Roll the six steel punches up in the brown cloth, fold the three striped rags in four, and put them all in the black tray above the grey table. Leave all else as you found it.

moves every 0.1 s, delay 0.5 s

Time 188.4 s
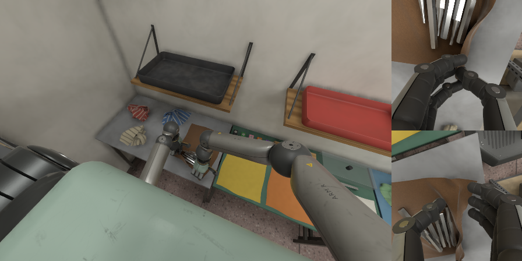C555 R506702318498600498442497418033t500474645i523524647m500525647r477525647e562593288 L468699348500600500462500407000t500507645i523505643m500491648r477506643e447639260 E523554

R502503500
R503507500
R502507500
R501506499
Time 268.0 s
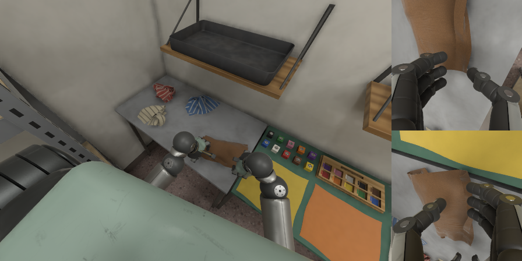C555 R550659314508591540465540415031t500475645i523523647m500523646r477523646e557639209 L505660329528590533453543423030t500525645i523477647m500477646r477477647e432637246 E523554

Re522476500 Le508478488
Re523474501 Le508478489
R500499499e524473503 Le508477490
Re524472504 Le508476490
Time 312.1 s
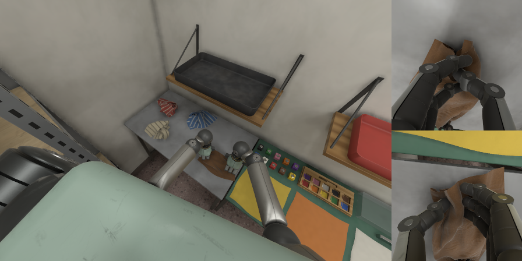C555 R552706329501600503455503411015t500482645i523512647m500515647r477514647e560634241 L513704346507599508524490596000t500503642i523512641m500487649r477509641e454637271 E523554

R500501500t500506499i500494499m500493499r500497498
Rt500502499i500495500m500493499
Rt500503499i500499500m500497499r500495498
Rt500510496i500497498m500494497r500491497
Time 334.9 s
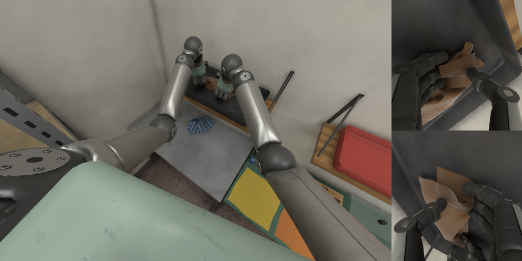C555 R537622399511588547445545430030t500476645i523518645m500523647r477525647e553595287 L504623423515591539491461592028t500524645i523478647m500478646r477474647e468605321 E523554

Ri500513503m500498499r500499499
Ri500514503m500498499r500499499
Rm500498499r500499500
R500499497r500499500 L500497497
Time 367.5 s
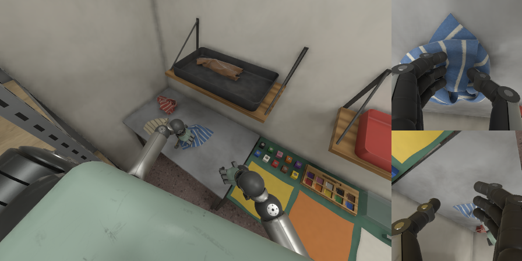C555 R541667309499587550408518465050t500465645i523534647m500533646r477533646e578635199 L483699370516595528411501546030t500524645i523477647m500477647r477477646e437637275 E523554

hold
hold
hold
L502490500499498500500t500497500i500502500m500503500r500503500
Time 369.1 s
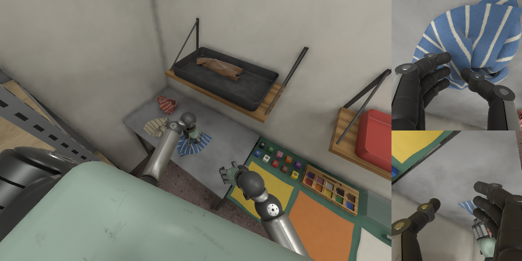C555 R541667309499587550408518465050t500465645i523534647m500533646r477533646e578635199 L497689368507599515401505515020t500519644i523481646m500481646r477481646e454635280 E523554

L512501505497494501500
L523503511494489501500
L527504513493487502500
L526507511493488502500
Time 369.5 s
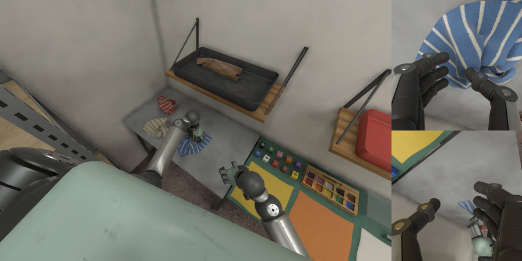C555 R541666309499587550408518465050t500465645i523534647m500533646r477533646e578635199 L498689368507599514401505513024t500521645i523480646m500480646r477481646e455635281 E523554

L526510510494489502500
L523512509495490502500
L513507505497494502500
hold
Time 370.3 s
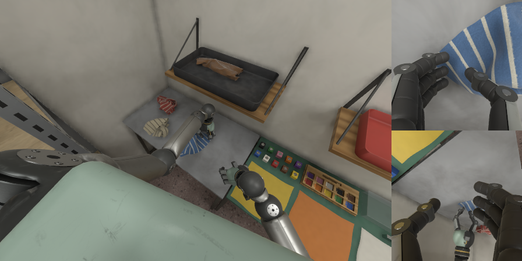C555 R541667308498587550408518465050t500465645i523534647m500533646r477533646e578635199 L515695376499600500401499485024t500521645i523480646m500480646r477481646e468623301 E523554

L499500500
hold
hold
hold
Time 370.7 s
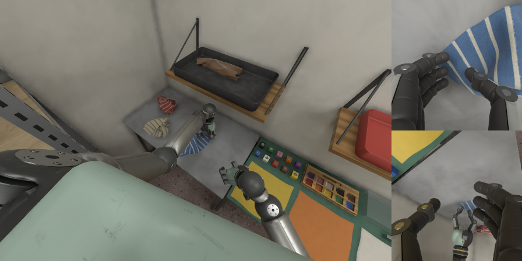C555 R541666309498587550408518465050t500465645i523534647m500533646r477533646e578635199 L515695376500600500401500485024t500521645i523480646m500480646r477481646e468624301 E523554

L501504498500500498500
L503508498501500497500
L504509498501500497500
L504508499500500497500
L502506499
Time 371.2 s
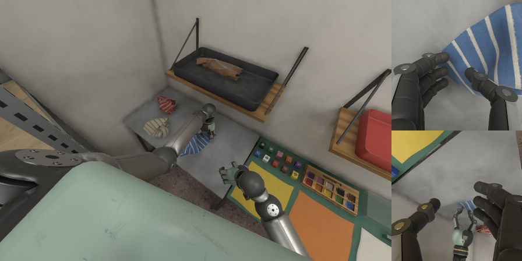C555 R541666309498587550408518465050t500465645i523534647m500533646r477533646e578635199 L515695376500600500401500485024t500521645i523480646m500480646r477481646e468623301 E523554

L501504500
L500503500
L499503499
hold
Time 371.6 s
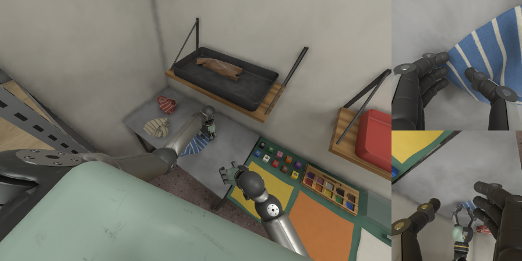C555 R541666309498587550408518465050t500465645i523534647m500533646r477533646e578635199 L517699376504600500401504485024t500521645i523480646m500480646r477481646e468624301 E523554

Lt500501501
hold
hold
Lt500501501i500501500m500501500r500501500
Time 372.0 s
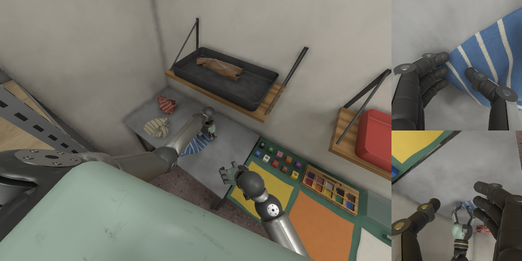C555 R541666309498587550408518465050t500465645i523534647m500533646r477533646e578635199 L517701376504600500401504485023t500521644i523480646m500480646r477481646e468623302 E523554

Lt500497501i500505500m500504500r500504500
hold
Lt500496500i500505500m500504500r500504500
L499503499t500496500i500505500m500504500r500504500
Lt500496500i500505500m500504500r500504500
Lt500497501i500505500m500504500r500504500
Lt500497501i500505500m500504500r500504500
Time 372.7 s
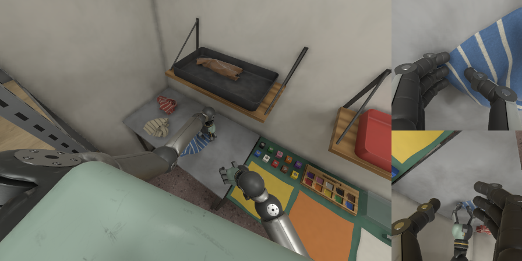C555 R541667309498587550408518465050t500465645i523534647m500533646r477533646e578635199 L517700376504600500401504485019t500519645i523483647m500482646r477483646e468623302 E523554

Lt500497501i500505500m500504500r500504500
Lt500497501i500505500m500504500r500504500
Lt500497501i500505500m500504500r500504500
Lt500497500i500505500m500504500r500504500
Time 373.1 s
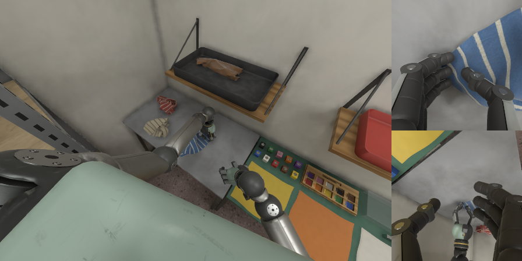C555 R541667309498587550408518465050t500465645i523534647m500533646r477533646e578635199 L517701376504600500401504485010t500514644i523489646m500487646r477487646e468623302 E523554

Lt500496500i500505500m500504500r500504500
Li500504500m500504500r500504500
Lt500499501i500503500m500505500r500505500
Lt500501500m500506500r500505500
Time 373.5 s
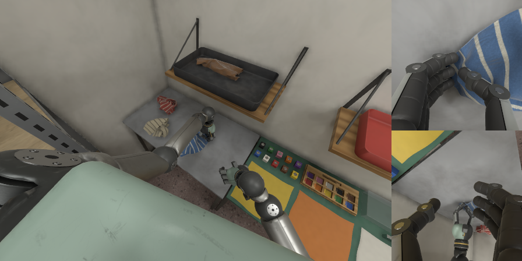C555 R541667309498587550408518465050t500465645i523534647m500533646r477533646e578635199 L517701376504600500401504485002t500510644i523494647m500491646r477492646e468623302 E523554

L499503498t500497499m500503499r500501500
L499503498500500500500t500489495i500506498m500507497r500504498
Lt500481491i500509496m500510495r500507496
L498503498t500479489i500510495m500512494r500509495
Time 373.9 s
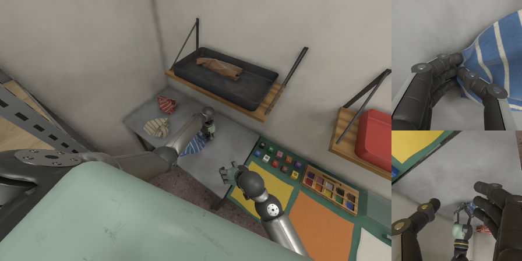C555 R541666309498587550408518465050t500465645i523534647m500533646r477533646e578635199 L517700377504600500401504485000t500509645i523499647m500493647r477496647e468623302 E523554

hold
Lt500483491i500503498
Lr500501500
L498502498t500488493
hold
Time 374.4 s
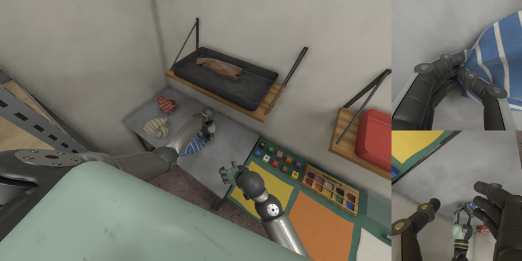C555 R541667309498587550408518465050t500465645i523534647m500533646r477533646e578635199 L517700376504600501401505485000t500507644i523505644m500492647r477501644e468623301 E523554

hold
L498502498
hold
L497502497
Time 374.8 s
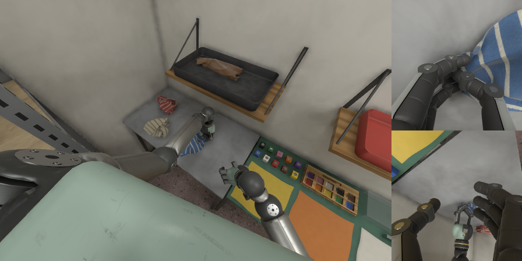C555 R541666309498587550408518465050t500465645i523534647m500533646r477533646e578635199 L517700376505600501401505485000t500501642i523510642m500490647r477506642e468623301 E523554

hold
Lm500516494
hold
hold
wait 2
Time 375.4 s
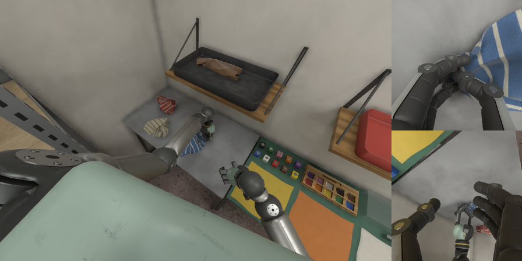C555 R541666309498587550408518465050t500465645i523534647m500533646r477533646e578635199 L516700376505600501401505485000t500500641i523510642m500490648r477506642e468624301 E523554

hold
L498498498
L497493497
L497489497
L497488497m500517493
L496488497
L497489498
L498493499
hold
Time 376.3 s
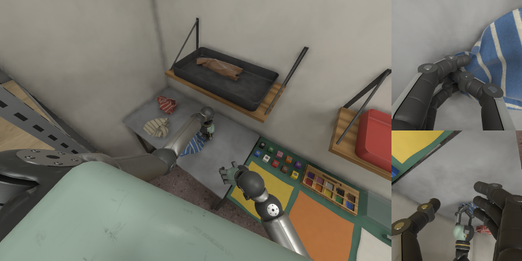C555 R541666309498587550408518465050t500465645i523534647m500533646r477533646e578635199 L515699375504600500401504485000t500500641i523510642m500489648r477506642e467625299 E523554

Lt500496498i500492502m500513495r500496501
hold
Lt500497499m500512496r500496502
Lt500498499i500496502m500510497r500497502
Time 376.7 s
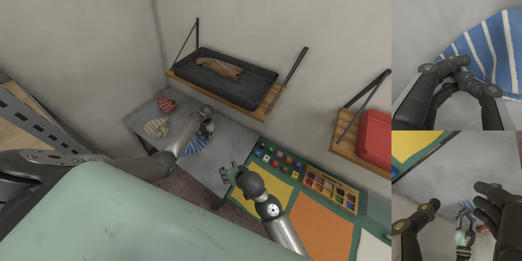C555 R541666309498587550408518465050t500465645i523534647m500533646r477533646e578635199 L514694375505600501401505485000t500500641i523510642m500489648r477506642e467626297 E523554

Lt500503501i500495503m500507498r500495503
Lt500505501i500495502m500506498
Lm500505498
Lt500502500
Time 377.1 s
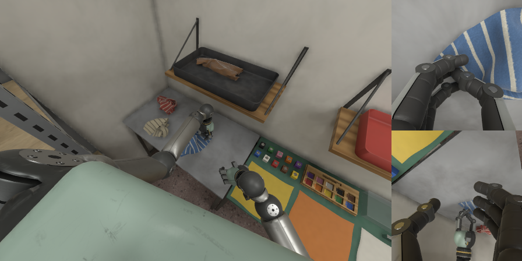C555 R541666309498587550408518465050t500465645i523534647m500533646r477533646e578635199 L514694375504600500401504485000t500501642i523504643m500490648r477503643e467626297 E523554

Lm500504498r500499500
L500500499t500503501i500496501m500500499r500496501
L500501500t500513502i500486502m500490500r500486501
L500502500t500518501i500482500m500485499r500482500
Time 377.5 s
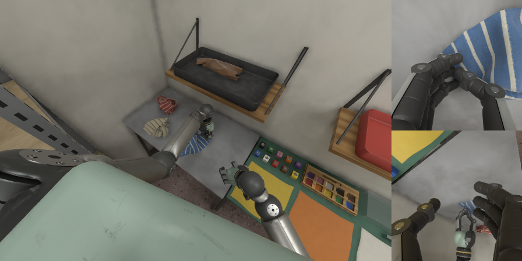C555 R541666309498587550408518465050t500465645i523534647m500533646r477533646e578635199 L514694375504600500401504485000t500506643i523498646m500492648r477498646e467626297 E523554

L500502500t500522501i500479500m500481499r500478500
L500502499t500516500i500484500
L500502499500500499500i500490500
L500502499t500504500m500497500
L500502500
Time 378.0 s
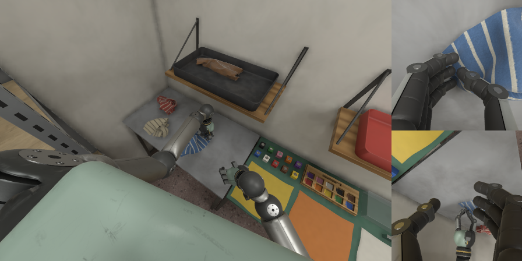C555 R541666309498587550408518465050t500465645i523534647m500533646r477533646e578635199 L514695375504600500401504485012t500515645i523488647m500485648r477488647e467626298 E523554

L500501500
hold
hold
hold
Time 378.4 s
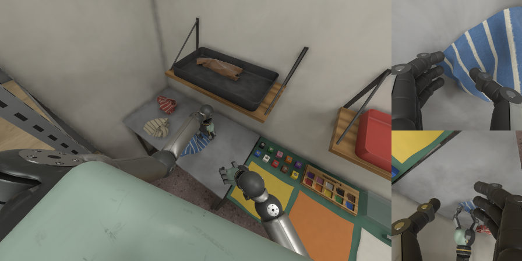C555 R541666309498587550408518465050t500465645i523534647m500533646r477533646e578635199 L515696375505600500401505485040t500530645i523473646m500472647r477473647e467626298 E523554

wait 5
L500504499500500501500
L501508499500500502500
L500508500500500502500
L500506500
L500504499
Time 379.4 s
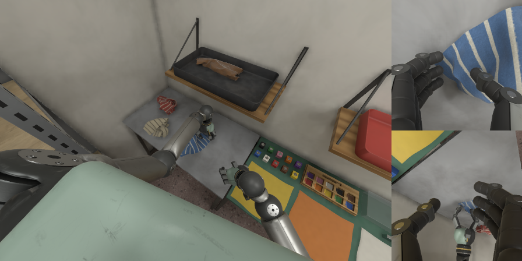C555 R541666309498587550408518465050t500465645i523534647m500533646r477533646e578635199 L515696375505600500401505485040t500530645i523472646m500472647r477472647e467625298 E523554

L500504498
hold
L499503498500500500500
hold
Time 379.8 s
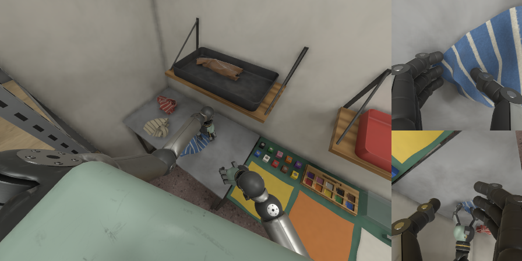C555 R541667309498587550408518465050t500465645i523534647m500533646r477533646e578635199 L515700375503600500401503485040t500530645i523472646m500472647r477472647e467624300 E523554

hold
Lt500499500i500501500m500502500r500502500
L499503498500500498500t500495500i500505500m500505500r500505500
hold
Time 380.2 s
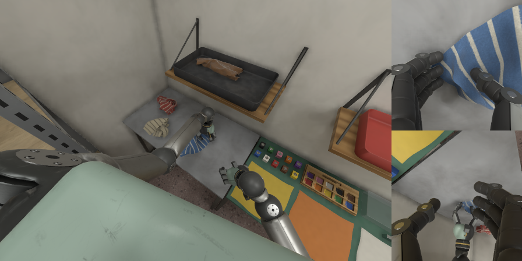C555 R541667309499586550408518465050t500465645i523534647m500533646r477533646e578635199 L515701376502600500401502485040t500530645i523472646m500472647r477472647e467624301 E523554

L499503498500500498500m500505500r500505500
L499503498500500498500t500496500i500504500m500505500r500505500
L499503498500500498500t500496500i500504500m500505500r500505500
L499503498500500497500i500504500m500505500r500505500
Lt500496501i500504500m500505500r500506500
